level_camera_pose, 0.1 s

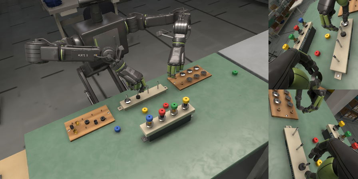R -56 657 731, -1 100 0, 95 1 -30, 31, tips 15 24 124, 24 69 125, 6 70 125, -10 41 60, -22 41 54. L 130 636 802, -1 100 -2, 32 2 95, 16, tips 15 -30 124, 24 -62 125, 6 -62 125, -10 -43 55, -22 -42 50. Base. Camera 743, -7 67 74, 100 10 0
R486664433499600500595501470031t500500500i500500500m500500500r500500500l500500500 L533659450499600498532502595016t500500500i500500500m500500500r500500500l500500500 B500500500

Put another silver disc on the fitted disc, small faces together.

R479657429499600500598501479031i499500500m500499500r500500503l501498504 L521658446499600498532502595001t502483495i499507498m500506498
